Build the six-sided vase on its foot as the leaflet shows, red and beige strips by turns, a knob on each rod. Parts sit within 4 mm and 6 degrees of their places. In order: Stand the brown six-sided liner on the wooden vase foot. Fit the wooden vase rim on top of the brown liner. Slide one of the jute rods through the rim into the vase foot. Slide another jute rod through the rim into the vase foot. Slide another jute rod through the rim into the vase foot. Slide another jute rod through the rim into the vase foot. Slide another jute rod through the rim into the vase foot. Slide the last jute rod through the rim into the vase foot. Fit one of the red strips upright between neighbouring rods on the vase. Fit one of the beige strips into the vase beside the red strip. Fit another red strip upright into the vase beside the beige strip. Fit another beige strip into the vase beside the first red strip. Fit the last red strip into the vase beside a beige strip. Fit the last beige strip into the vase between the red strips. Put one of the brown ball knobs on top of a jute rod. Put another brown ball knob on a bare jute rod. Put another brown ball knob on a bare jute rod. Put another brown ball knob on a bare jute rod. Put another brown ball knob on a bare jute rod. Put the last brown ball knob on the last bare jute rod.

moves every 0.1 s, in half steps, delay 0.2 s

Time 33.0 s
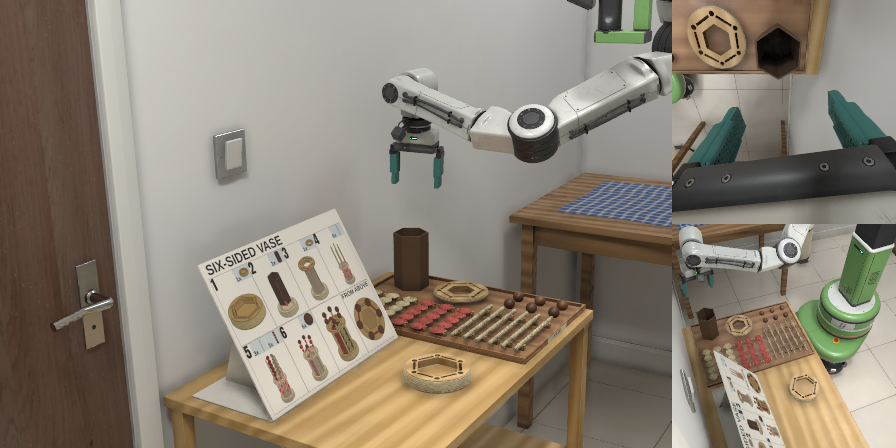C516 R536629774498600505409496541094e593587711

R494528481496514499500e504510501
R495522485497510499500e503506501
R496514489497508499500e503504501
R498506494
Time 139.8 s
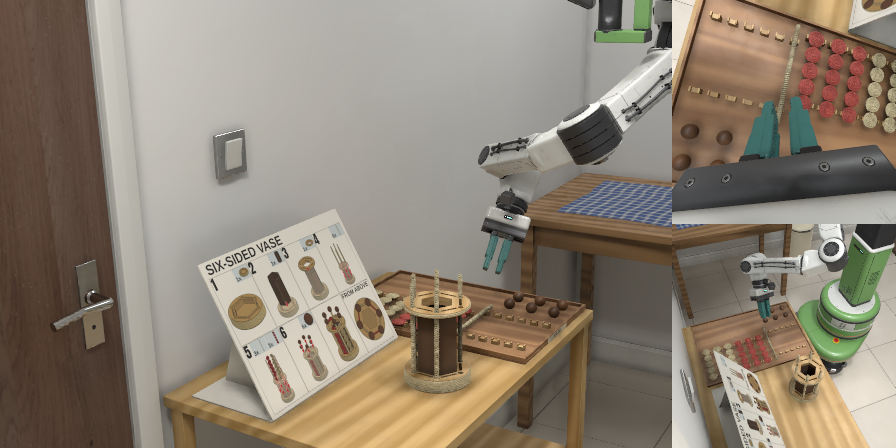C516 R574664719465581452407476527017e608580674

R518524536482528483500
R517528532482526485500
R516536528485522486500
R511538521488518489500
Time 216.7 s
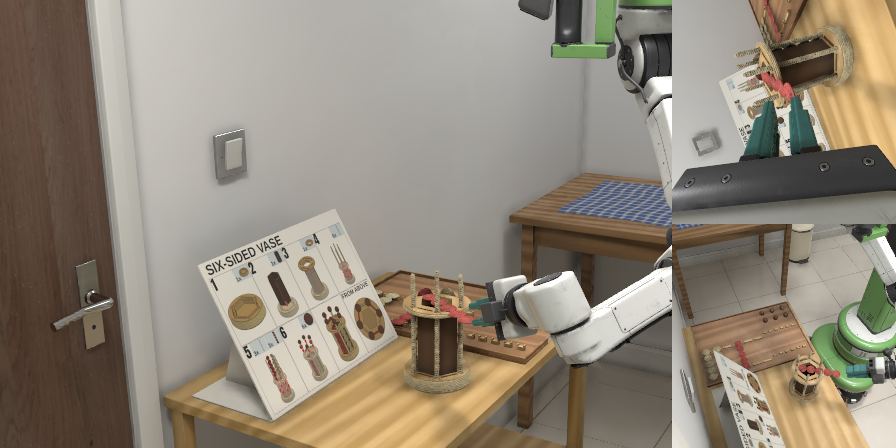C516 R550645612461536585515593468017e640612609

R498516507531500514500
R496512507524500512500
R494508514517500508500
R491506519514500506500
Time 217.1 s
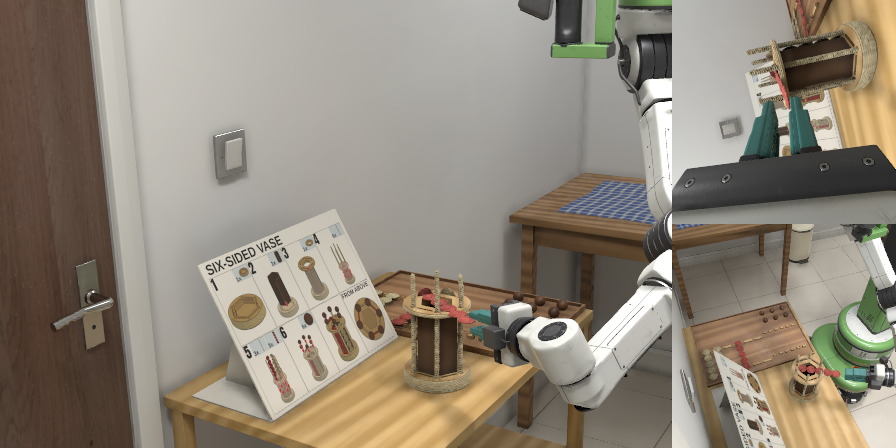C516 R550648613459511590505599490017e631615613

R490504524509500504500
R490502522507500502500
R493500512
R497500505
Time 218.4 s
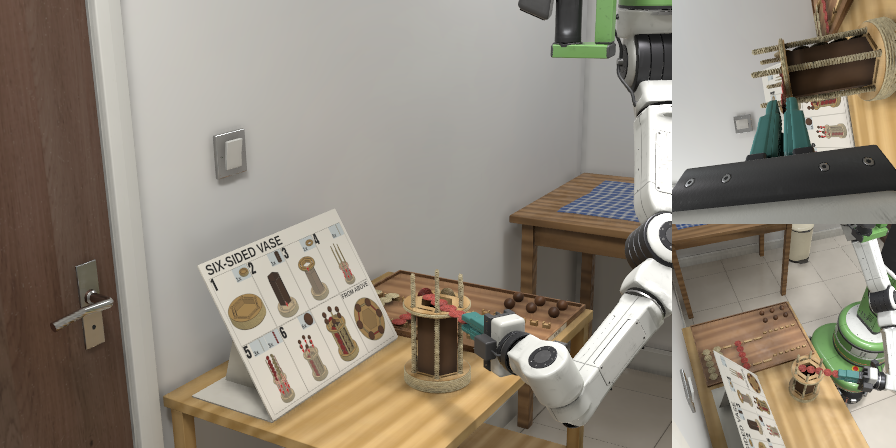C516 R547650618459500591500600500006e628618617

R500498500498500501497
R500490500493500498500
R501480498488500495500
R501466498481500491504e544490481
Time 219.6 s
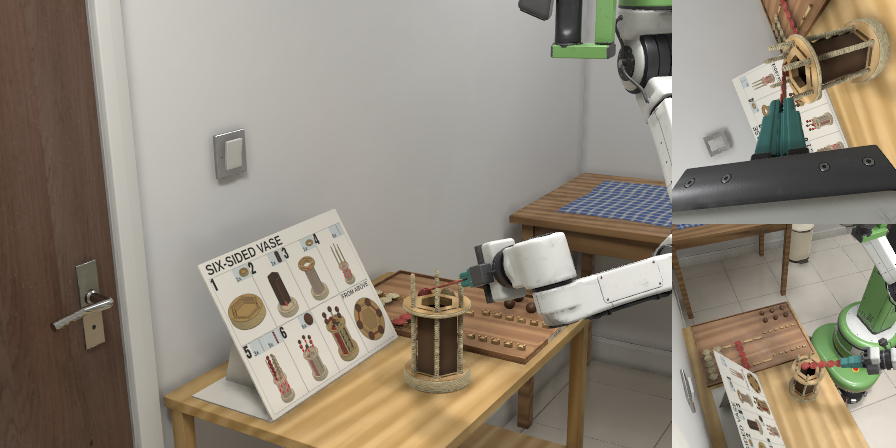C516 R547628620463548580520588457003e645606604

R506462519475484478500
R507468519479480479500
R509474518484476480500
R507478519486474479500
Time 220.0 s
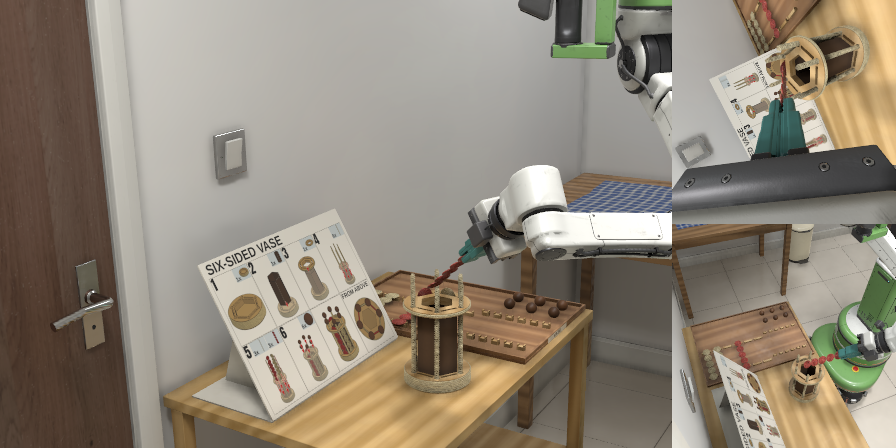C516 R547620624464567565538574445003e648598598

R507478519485474477500e503454474
R506478521485476477500e492446471
R502480522486476479500e486448473
R500482521486474479500
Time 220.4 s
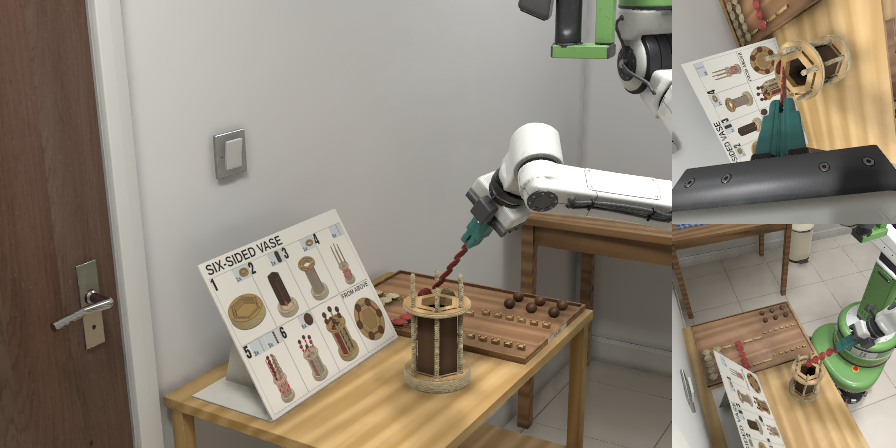C516 R549615628465579550560560447003e649589593

R498484521485474477500
R496484522485474477500
R494484523486474479500
R493486521486474479500
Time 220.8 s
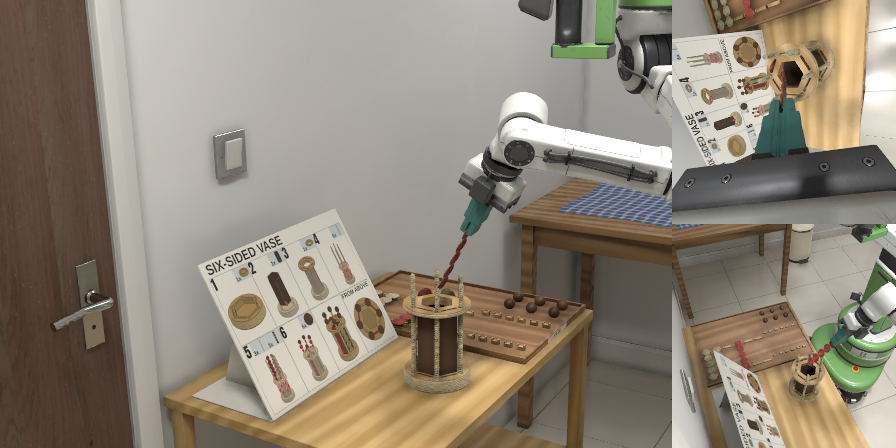C516 R548612633471589534578543454003e642577588

R491488519483474478500
R489490520483474478500
R489492520484474480500
R489498520486474479500
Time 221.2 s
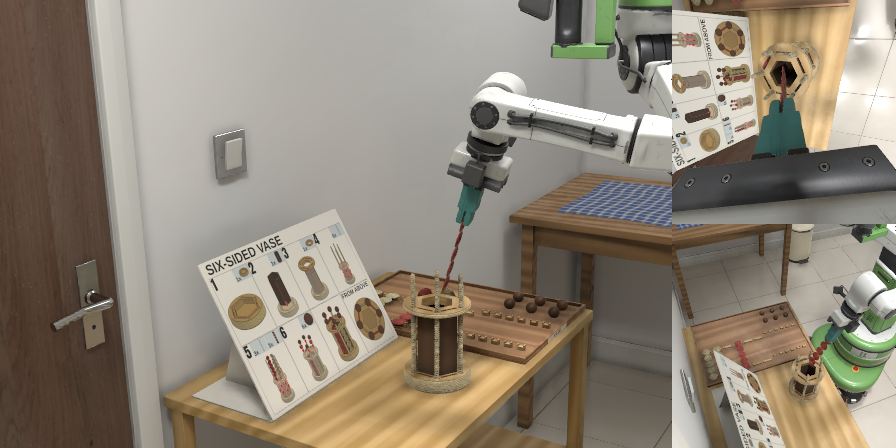C516 R547609637481596518591524466003e629566586

R491504519486474479500e428460510
R494508516486476481500
R498510513489480482500
R499510511492486488500
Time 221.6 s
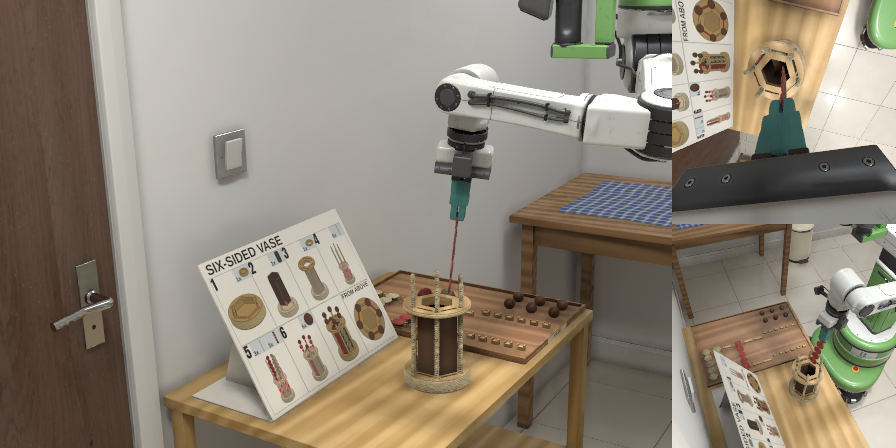C516 R545610641493600505598507483003e614558588

R500506506494492493500
R501502502497496497500
hold
R501500502
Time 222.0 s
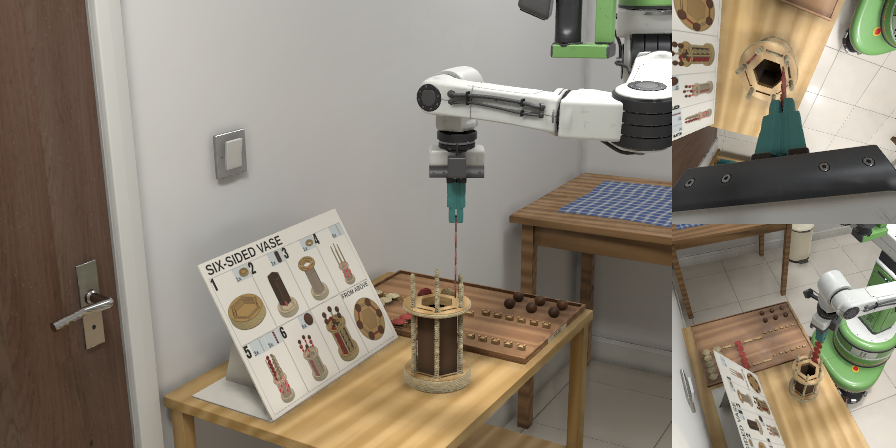C516 R545611642500600500600500490003e608557590

R501500502500500500500
hold
hold
hold
R504500499
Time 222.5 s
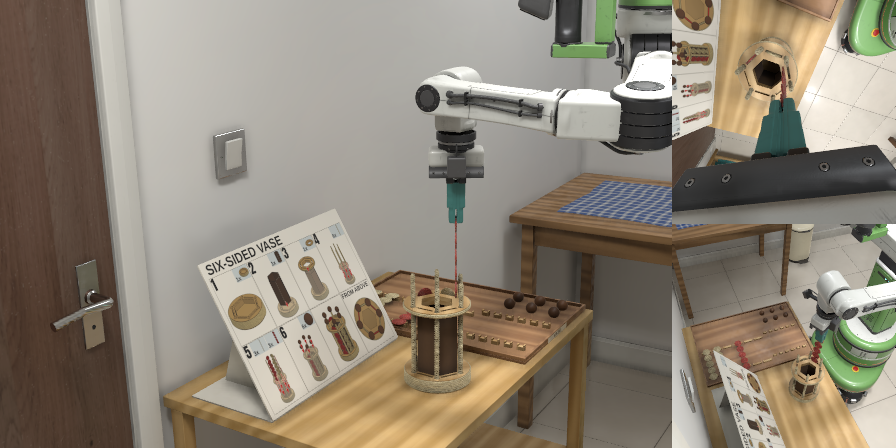C516 R545612642500600500600500490003e608557590

R510502499
R512504499
R508506500
R504508501
R502510499
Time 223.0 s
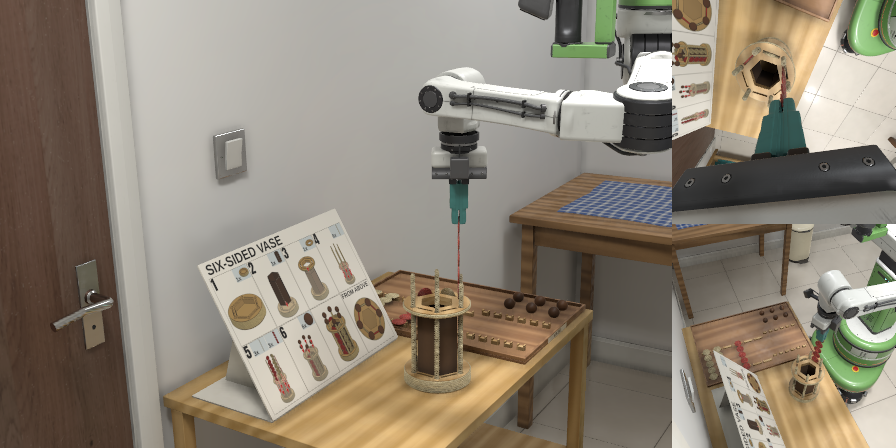C516 R546612642500600500600500490003e609558589

R502512499
R500512500
R500508500
R500504500
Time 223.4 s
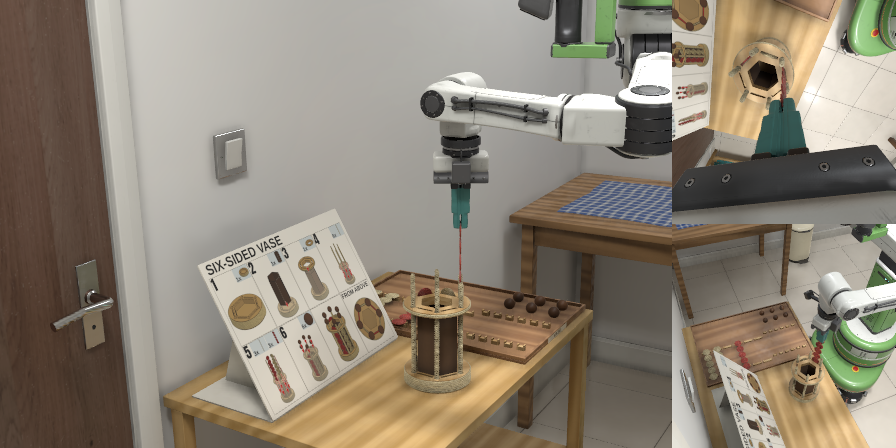C516 R547614642500600500600500490003e610559589

hold
hold
R500514500
R500530500
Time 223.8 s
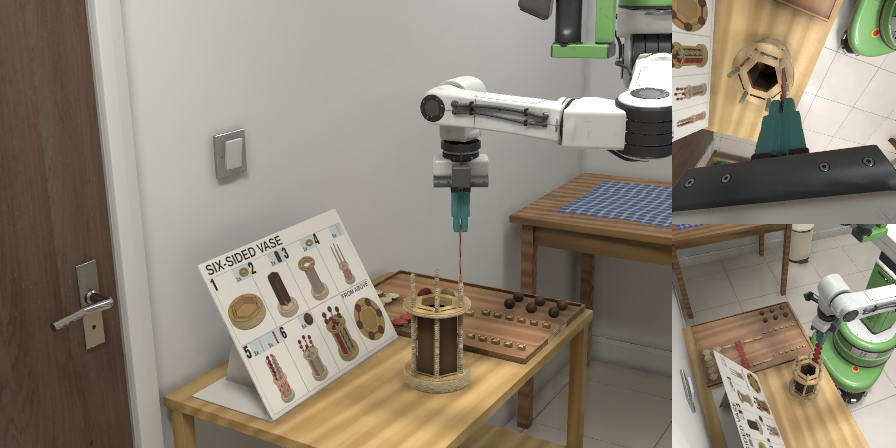C516 R547616642500600500600500490003e610560589

R500550500e501522504
R501564502e505528503
R501574502
R500576500
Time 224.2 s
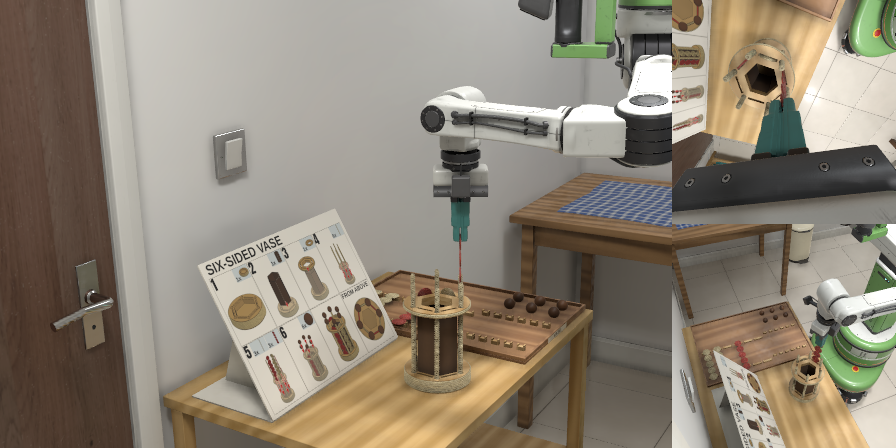C516 R547622642500600500600500490002e610563590

R500570500
R500560500
R502544499
R500528500
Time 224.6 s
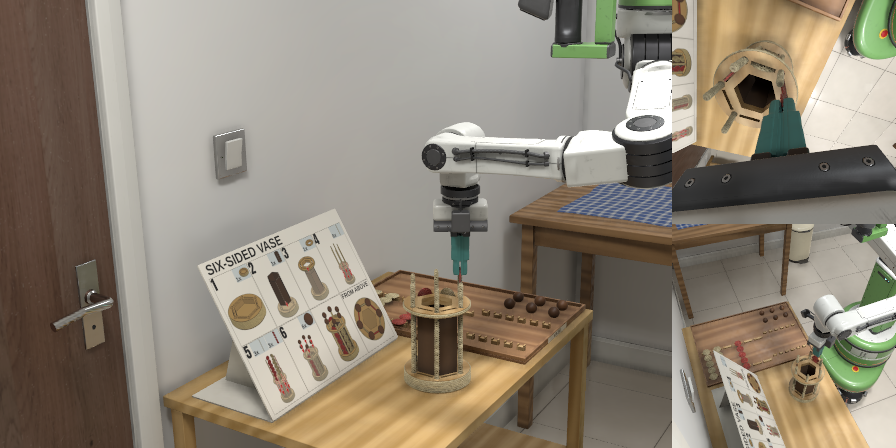C516 R547638642500600500600500490003e611572591

R500514500e498500501
hold
hold
hold
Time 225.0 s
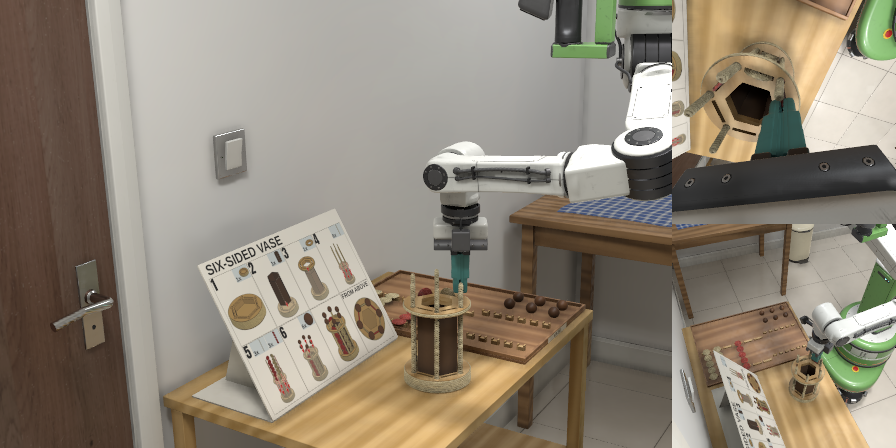C516 R547645642500600500600500490003e611575592

R502502499
R502504499
R502506501501500502500
R502510501
R502512499
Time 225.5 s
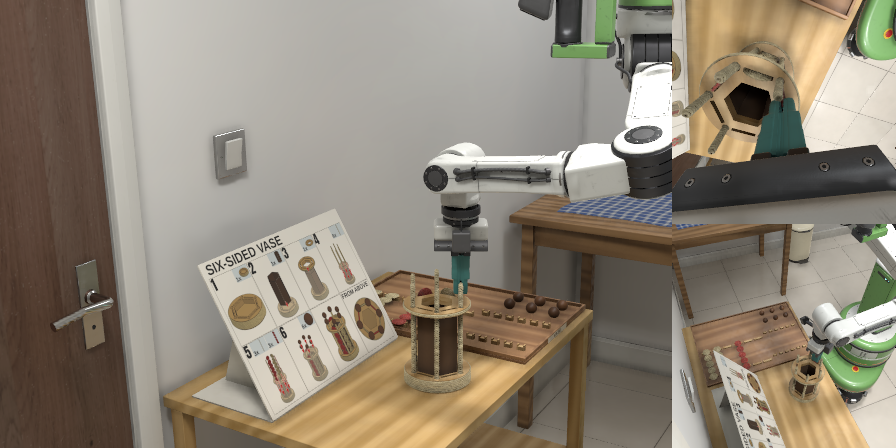C516 R547645642500600500600500490003e612576592

R499510498
R499510498
R500510500
R500510500
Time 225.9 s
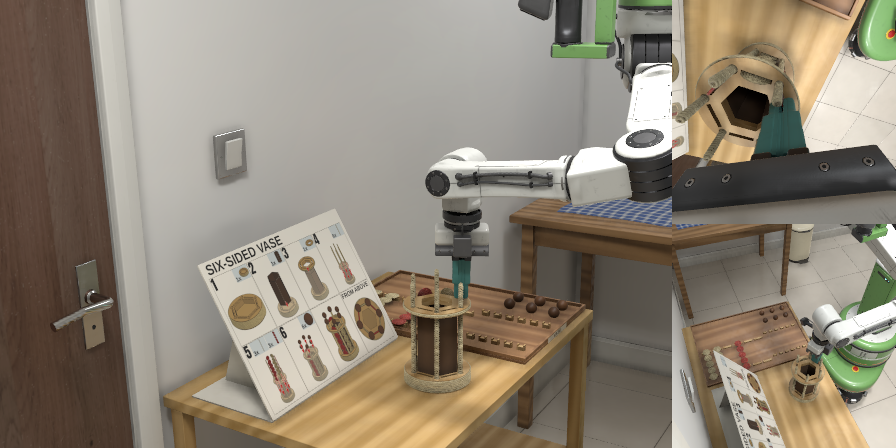C516 R547648642499600500600501490003e613577593

R500508500
hold
R500500500
hold
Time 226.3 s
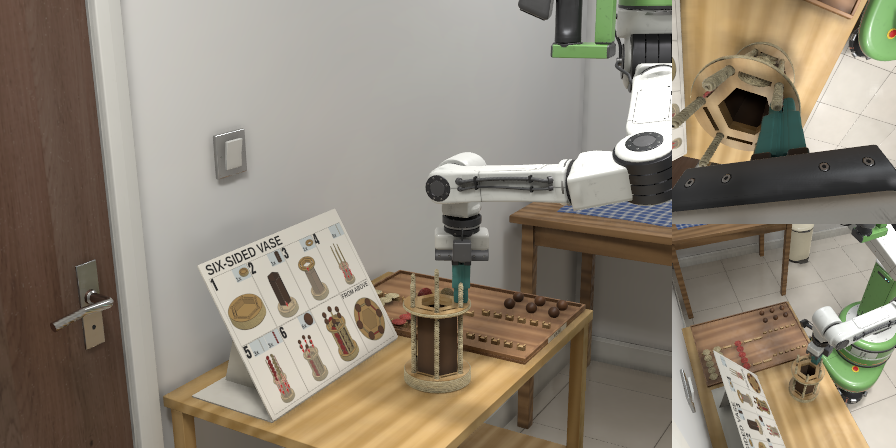C516 R547649642499600500600501490003e613578593

hold
hold
hold
hold
R500500500500500500513
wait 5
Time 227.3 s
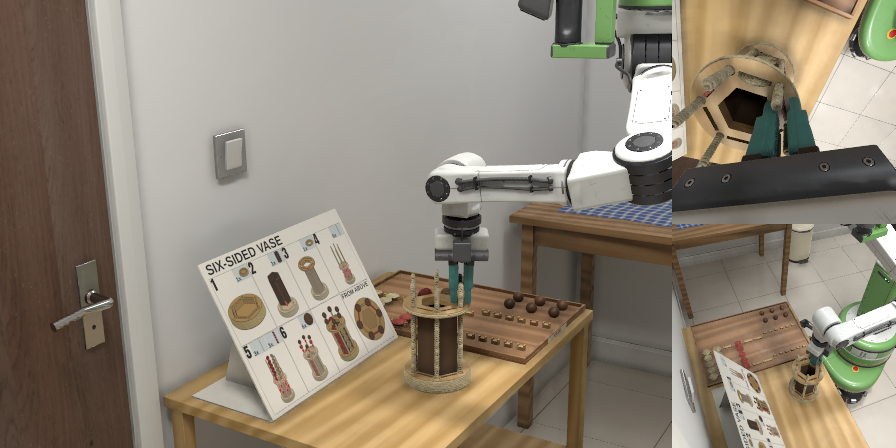C516 R547650642499600500600501490016e613578593

R500492500
R500476500
R500452500
R501426502
R494418514500502500522e481456493
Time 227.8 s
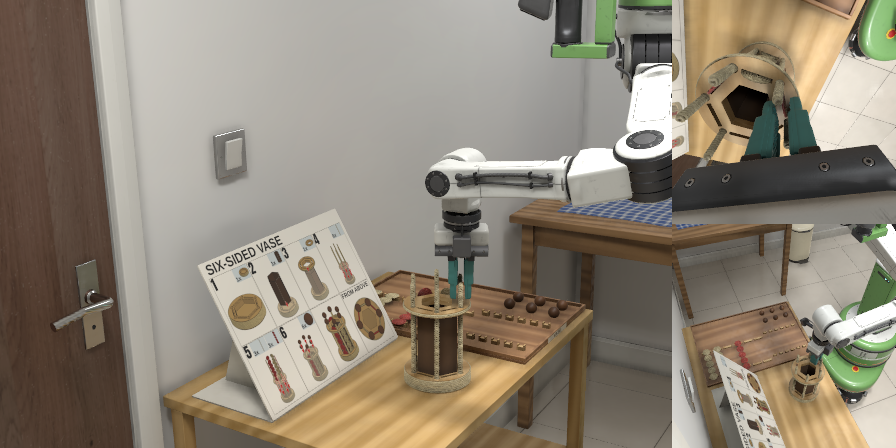C516 R547646642499600500600501490016e613577592

R476440548500506500500e445468512
R459470583499510498500e412488534
R452490599499514498500e401500547
R452498601500514500500e402504557
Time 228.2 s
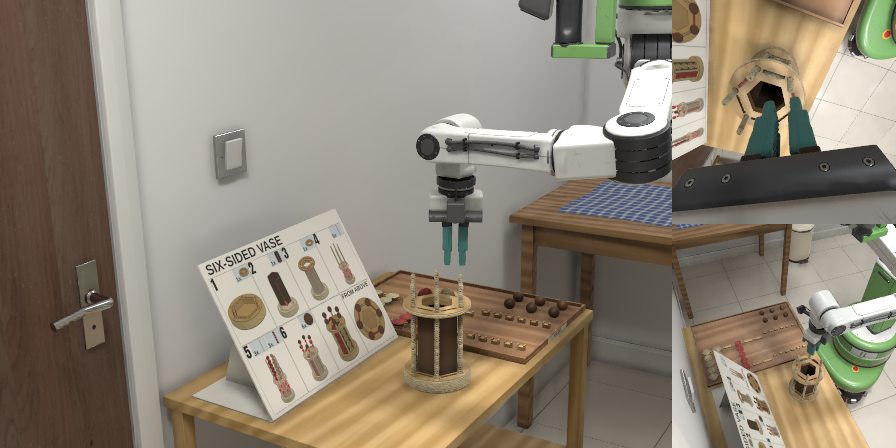C516 R543632649499600500599501487016e608570592

R457502604500514500500e409508561
R468508607500514500500e417510566
R487518608501514502500e431514564
R506528607501516502500e443520562
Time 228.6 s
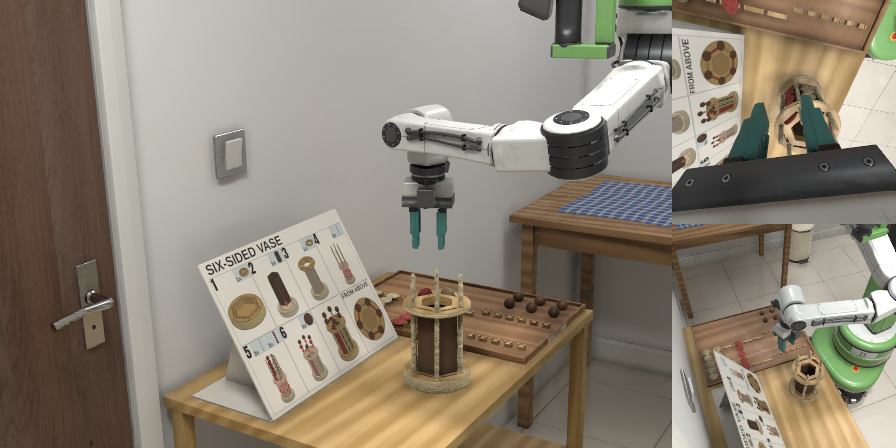C516 R534632671500600500597500477038e587570604

R522538600500516500500e455528559
R523548593500514500500e459532562
R506556592500514500500e460536570
R483560592501516502500e457532581
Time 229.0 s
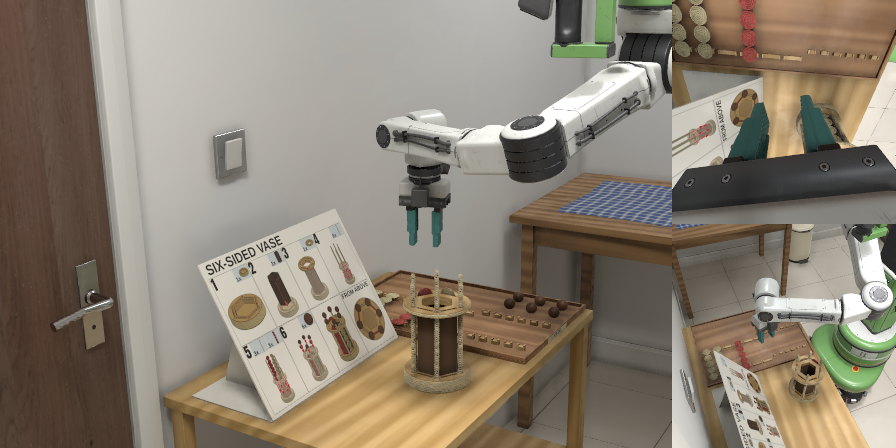C516 R536640695500600500594500465038e571576621

R465560589500514500500e458528587
R456558586502514499500e461524590
R452556585502514501500
R449558583501514502500
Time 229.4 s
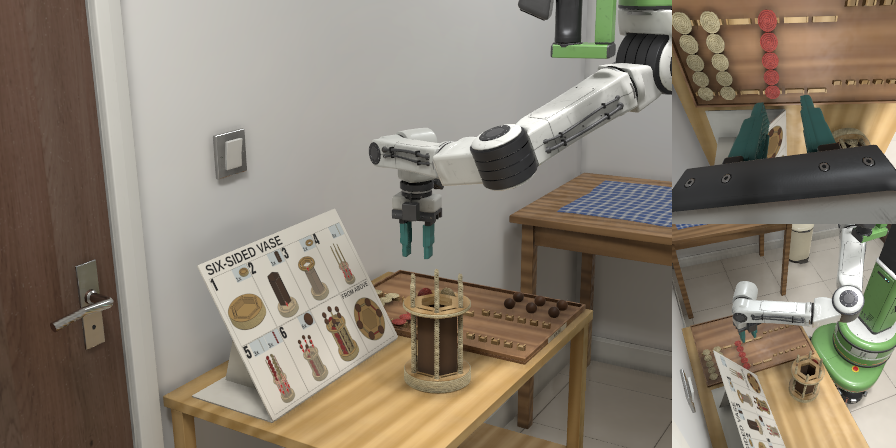C516 R531652712501600499590499457038e564581635

R450562581501514502500
R455564575501512502500
R463566561501510502500e494520589
R471564544502506501500e500518573
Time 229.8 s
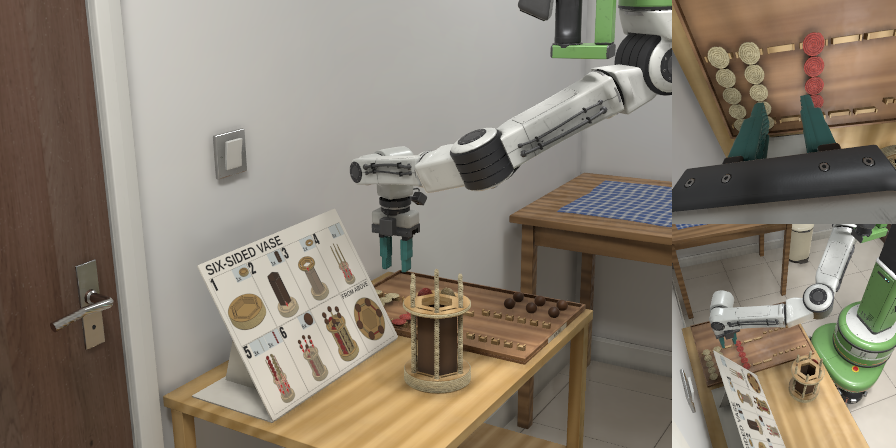C516 R520667732500600500585499447038e558588661

R482552524502504501500
R492534509
R496514501
R498502499
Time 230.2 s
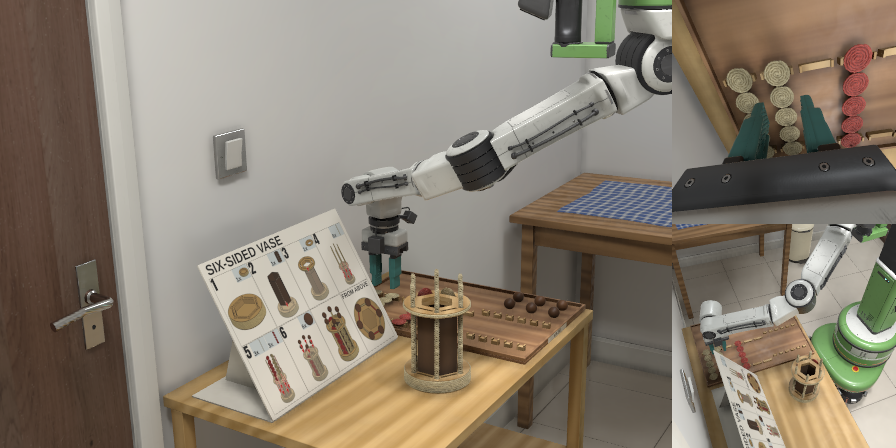C516 R516678738501600500583500444038e558591672

hold
hold
R500510500
R498520499
R499526498
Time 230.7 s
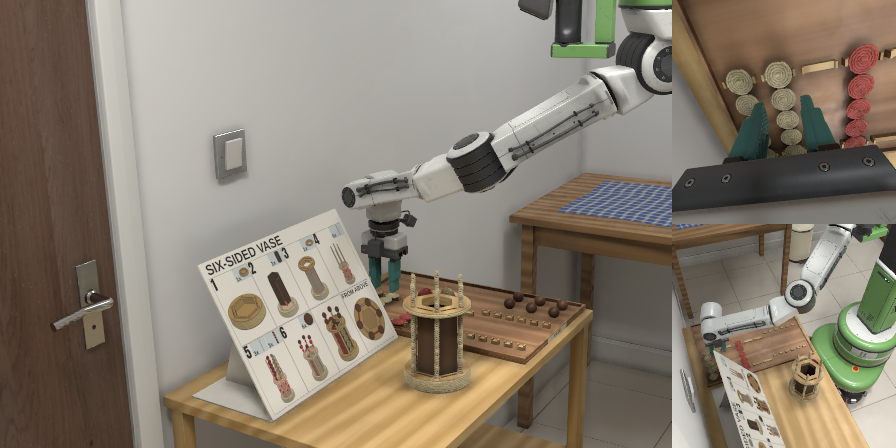C516 R516679738500600500583500444038e559592673

R499526498
R500522500
R498516501
R500510500
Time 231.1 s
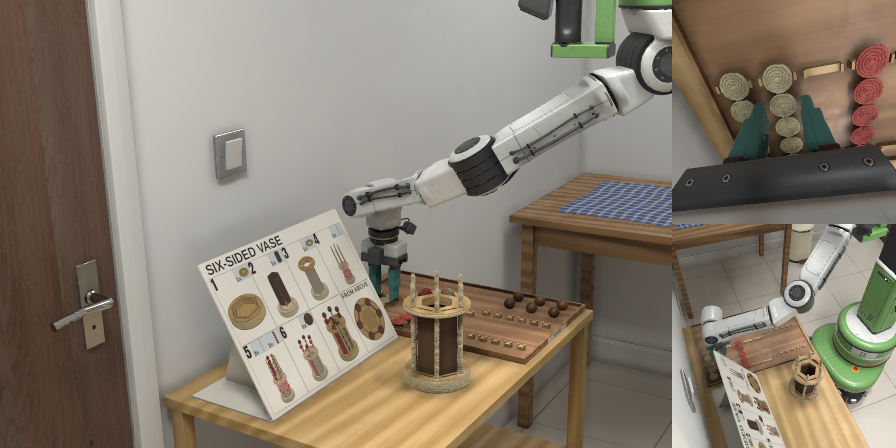C516 R516684738500600500583500444038e560595675

hold
hold
R500498500500500500497
hold
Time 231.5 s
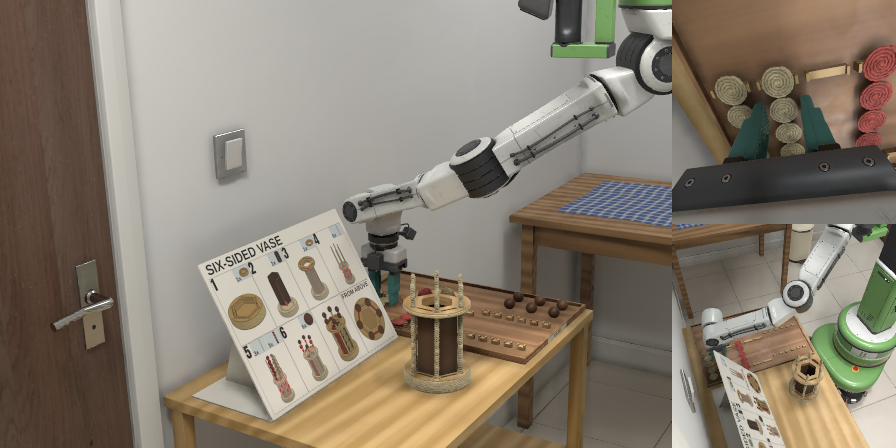C516 R516686738500600500583500444038e560595676

hold
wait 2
R500498500500500500497
hold
R500500500500500500497
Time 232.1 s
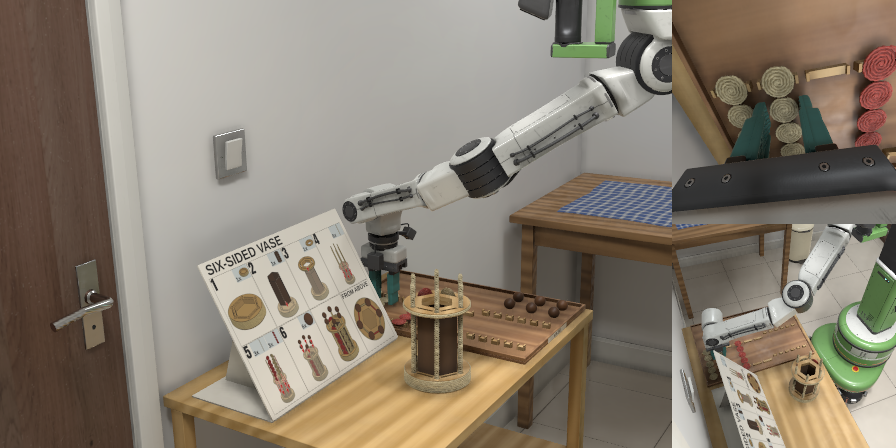C516 R515686738500600500583500444032e560595676

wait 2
R502496499
R502480499
R503460497500498500500
R513438486500494500500e487472454
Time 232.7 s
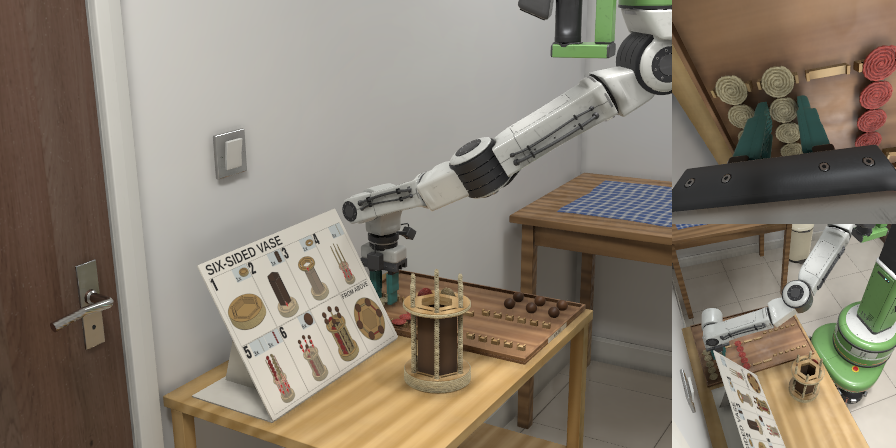C516 R516685738500600500583500444031e560595675

R527424469500488500500
R544422452500482500500
R558428440499478498500
R563432436499474498500e514480404
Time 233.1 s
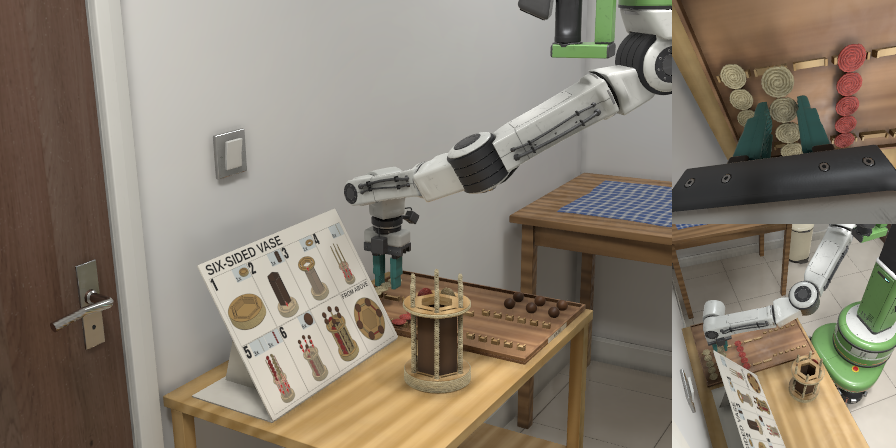C516 R520672734499600501586501449031e559589661

R562432434499474498500e518478410
R564432434499474498500e525480414
R564432434499474498500e530480416
R564432434499474498500
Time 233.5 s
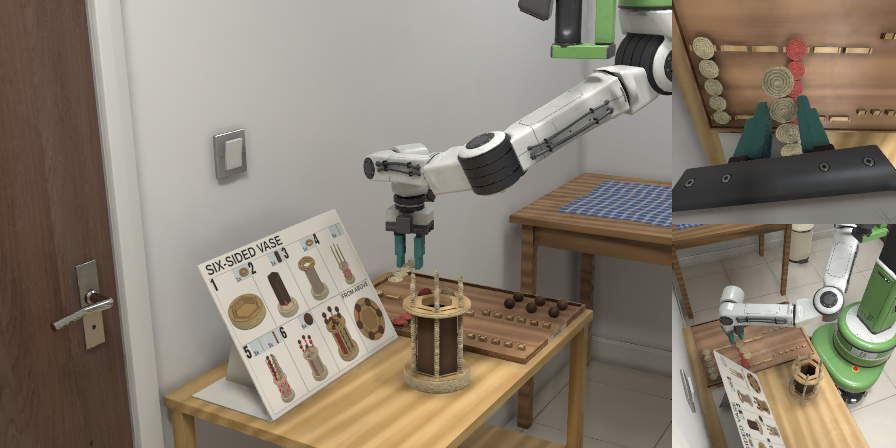C516 R533657720499600501594501465031e563585641

R562432432498474499500
R556432428498472499500
R548436422499472498500e545474425
R525448412499472498500e553472422
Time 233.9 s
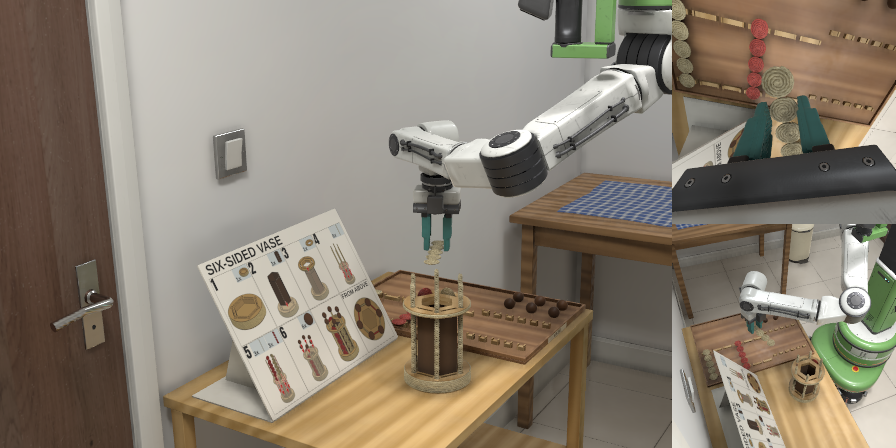C516 R546643706499600500599501484031e571582624

R498462401499474498500e560476427
R480478395499474498500e564482432
R475490391499474498500e565484437
R473496391500474500500e566486446
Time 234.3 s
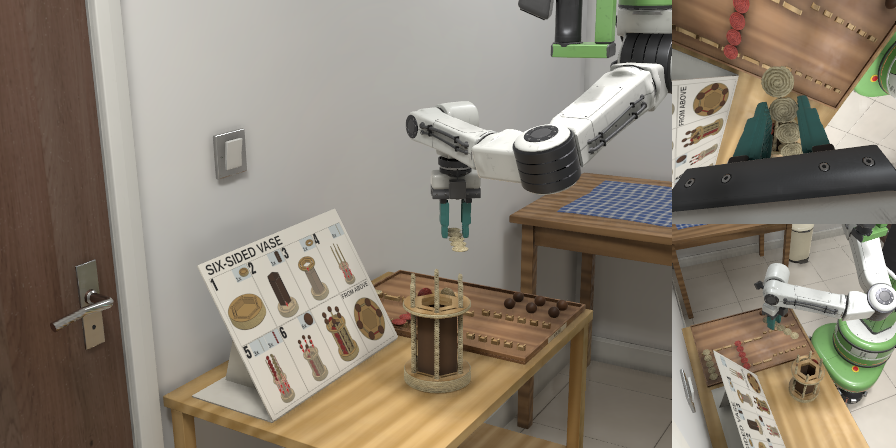C516 R549633686500600500600500504031e584577609

R471498392500474500500e562488455
R471498392500474500500e558490462
R471500392500474500500e553492468
R476504401498478501500e545494475
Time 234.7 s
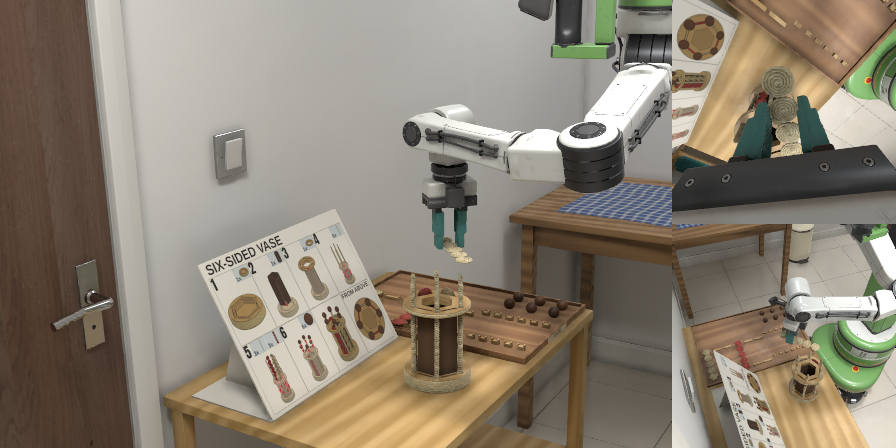C516 R544632666500600501598500521031e594575600

R480508416498480501500e533496484
R485512442500486500500
R491514467500492500500
R496510487
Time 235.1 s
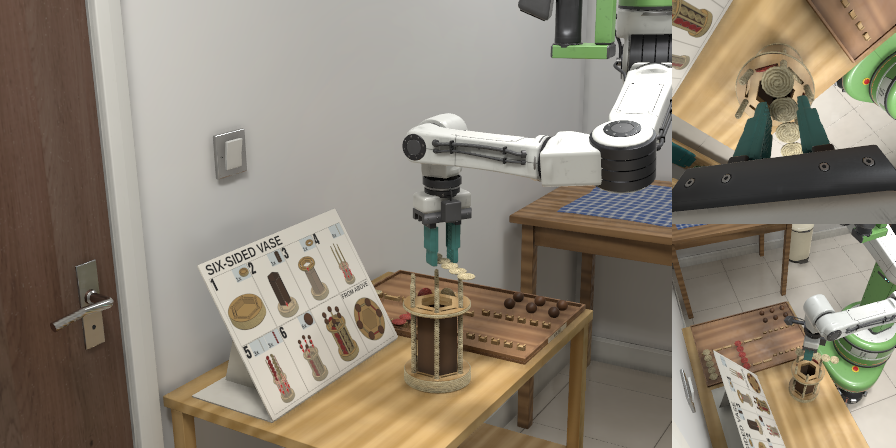C516 R538633644500600500592500539031e605574594

R499504496
R499500498
hold
hold
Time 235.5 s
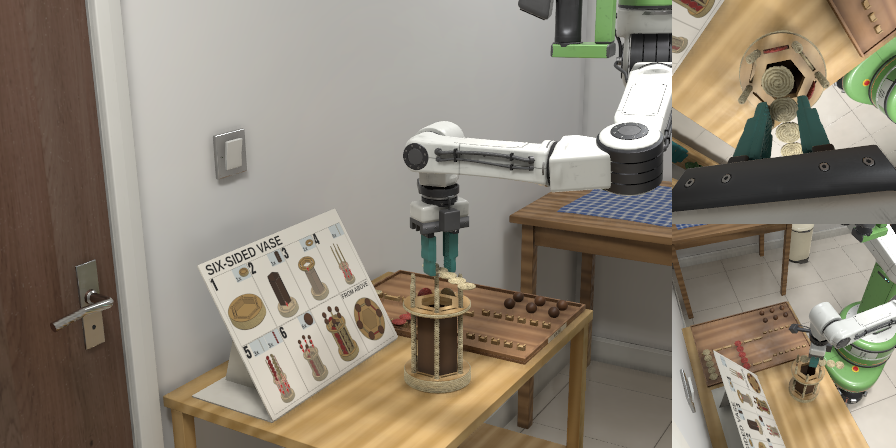C516 R537635641500600500591500540031e606574594

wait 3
R501500502
hold
hold
R502498501
hold
R500502500
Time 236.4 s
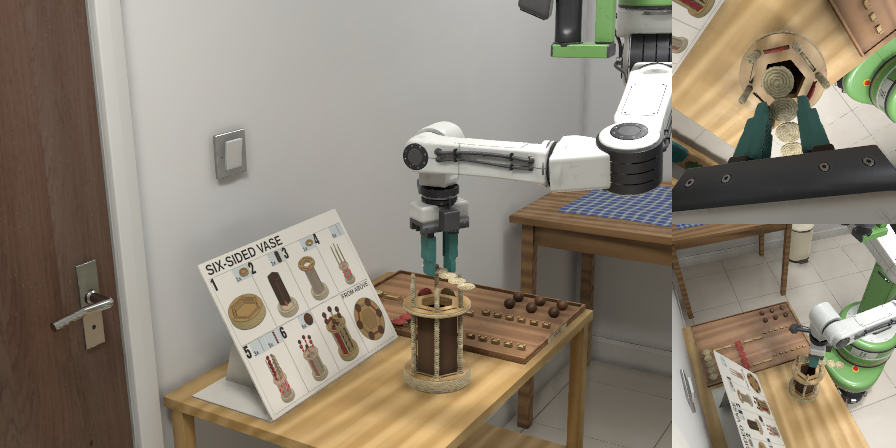C516 R537635641500600500591500540031e606574594

R500514500500498500500
R500528500
R500542500500498500500
R500550500e502524508
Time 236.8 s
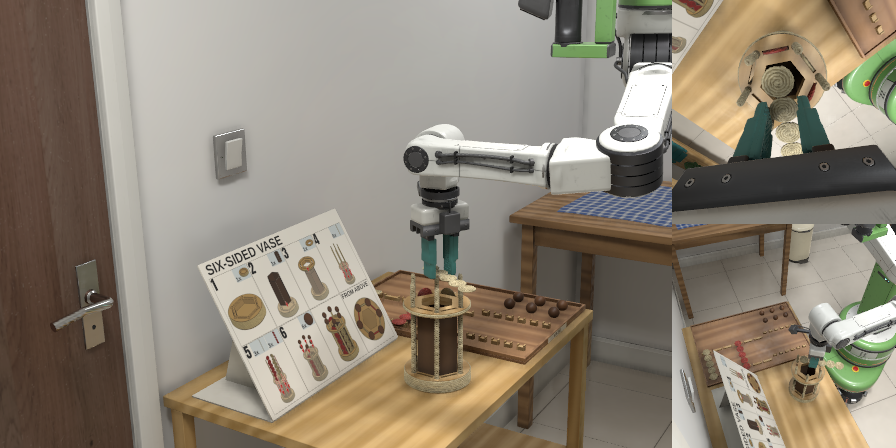C516 R537638641500600500591500541031e606576595

R502546499e502518506
R499534498
R500524500
R501516502500500500507
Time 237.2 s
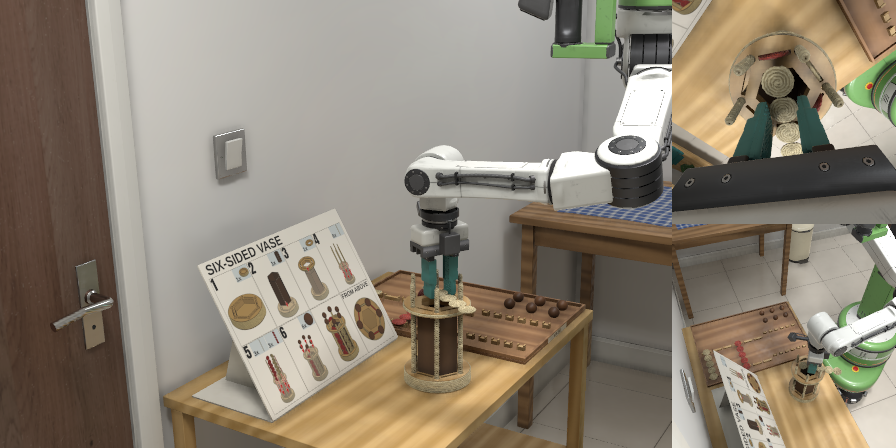C516 R537647641500600500591500542031e606580596

R500508500
hold
hold
hold
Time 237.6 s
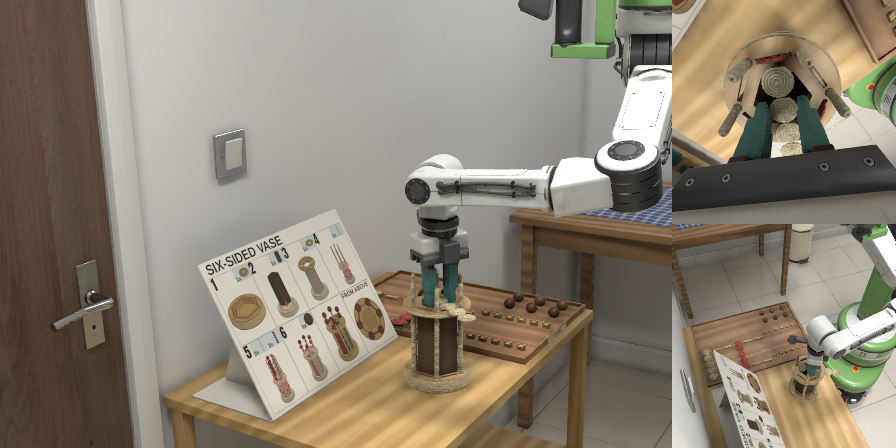C516 R537650641500600500591500542035e606582597

hold
R502496499
R502482499
R500460500
R500434500
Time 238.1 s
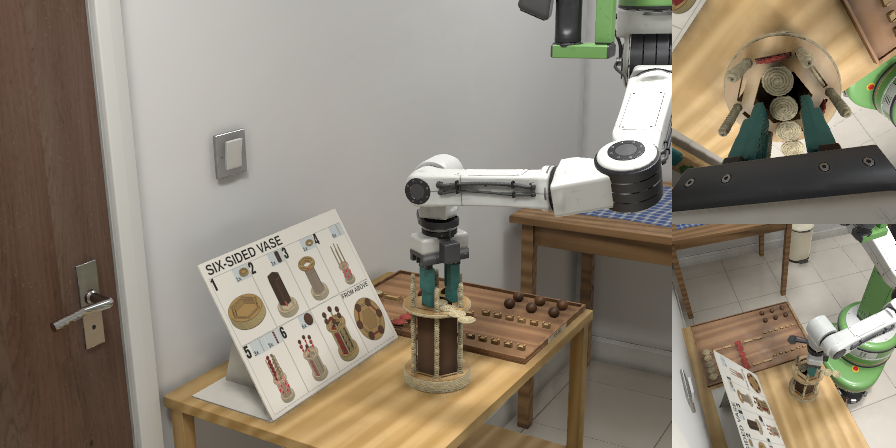C516 R537649641500600500591500542038e607581596

R502420499501502502497e498458486
R504438491503512510500e521466479
R508468483507522517500
R511490480509528523497
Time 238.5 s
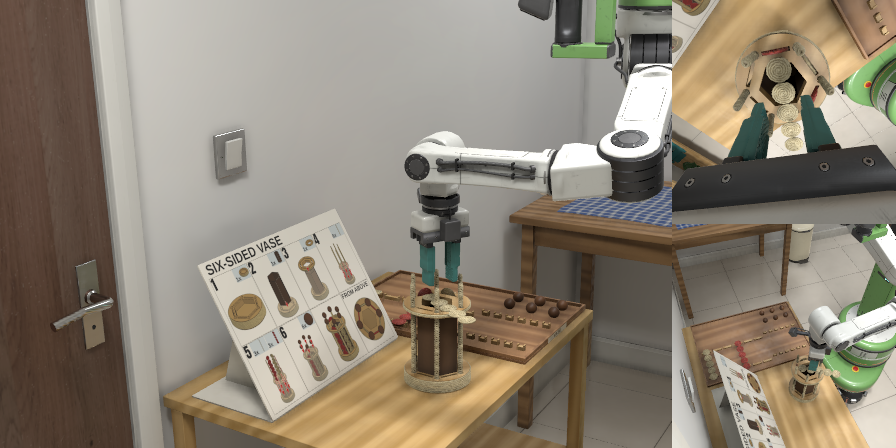C516 R537635640498600500592501540038e608574593

R511498480509528524500
R510502478509528523497
R510502476509530523500
R510500478509530523497
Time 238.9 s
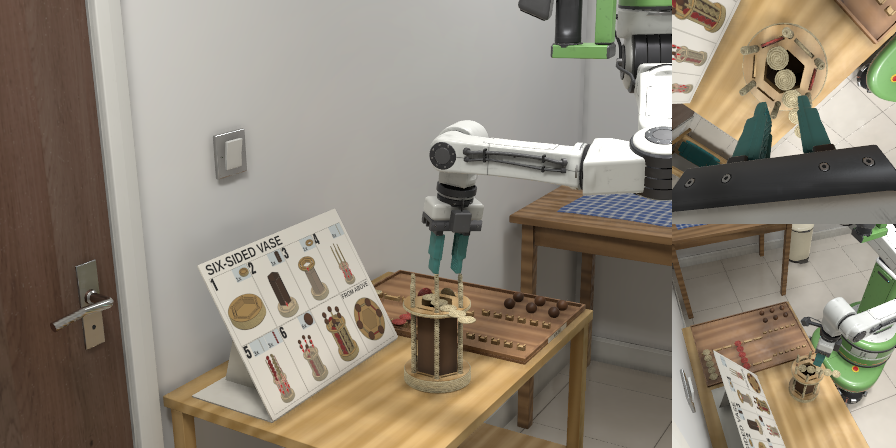C516 R539633636483598508596515522029e623577590

R510500478509528523500e569520501
R509502481509528523497e566522504
R510502478509528523500e563526509
R510502478509530523497e560530512
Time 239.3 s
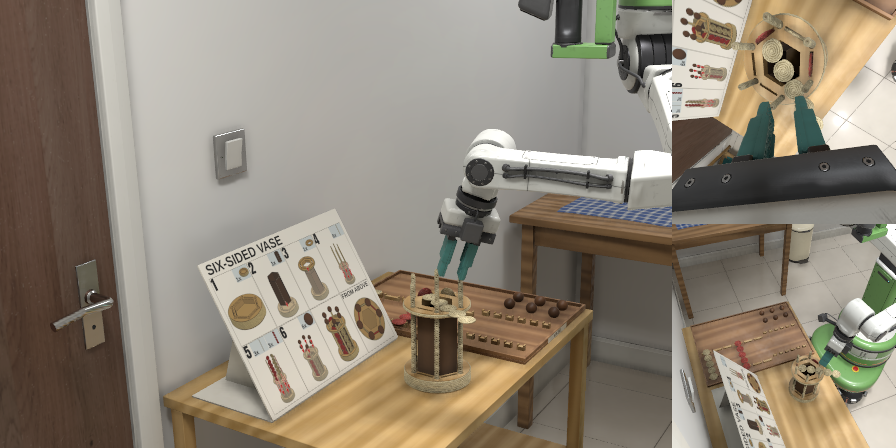C516 R541633631470593519595530502023e638582590

R510502478509530524500e554530516
R508502479509528524500e547532520
R510500478509528523500
R511502480509530523500
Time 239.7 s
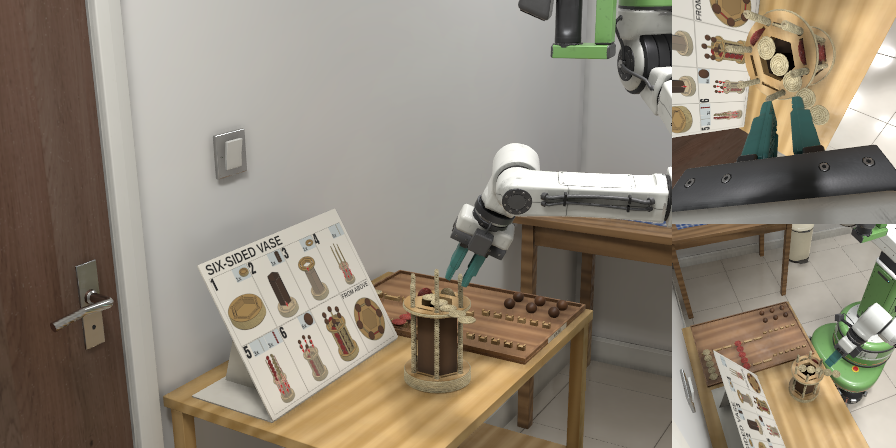C516 R544634627460586533587547485020e649588593

R510502478509530523500
R510502478509530523497
R508502479509530523497
R509506481509528524500
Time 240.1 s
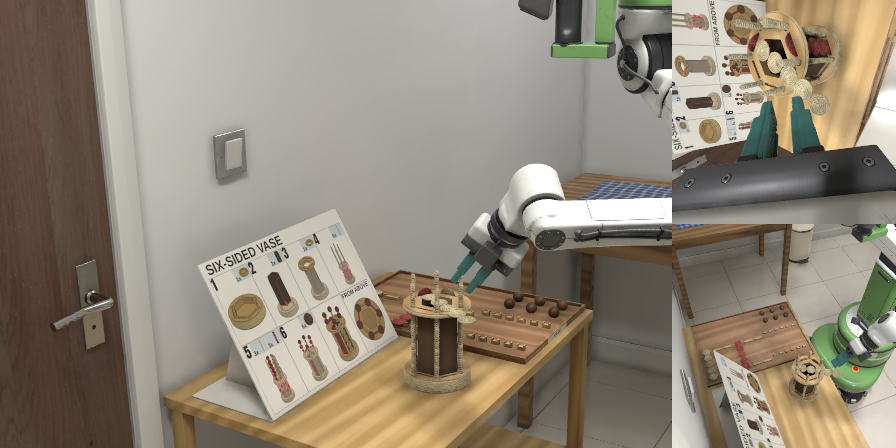C516 R546634622455576547573561471020e655595598

R509510481509528524500
R510514483509530523500
R508516483507530523500
R508520483507528523500
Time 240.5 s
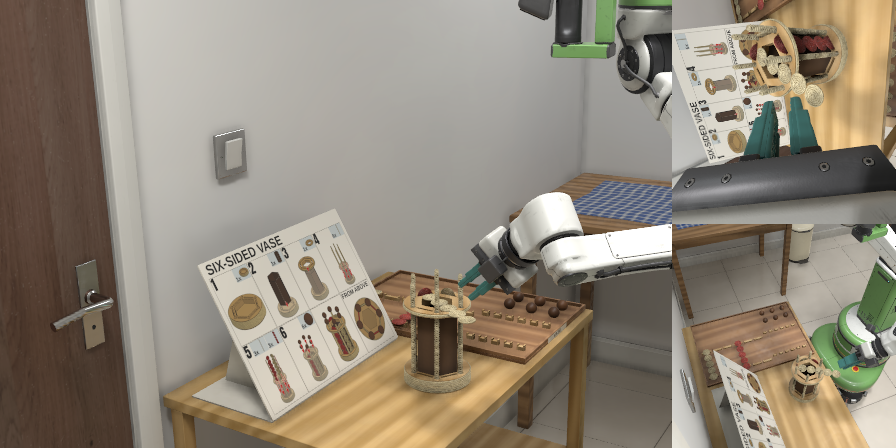C516 R548636618454565560556574463017e655601601

R508522483509528523500
R506522486508526521500
R505518488505522517500
R504512491503516512500
